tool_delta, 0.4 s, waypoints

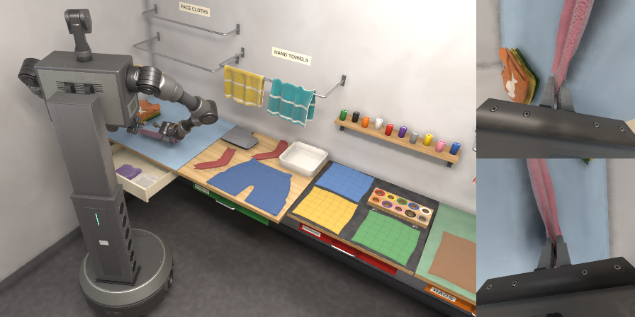R -377 1260 1909, -6 68 73, 26 -69 67, 6. L -575 1261 1984, 15 71 69, -26 70 -67, 6. Base. Camera 2112, 2 60 80, 100 -3 0

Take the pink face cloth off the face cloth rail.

R501451494500500500501 L498549494500500500501 B500500501
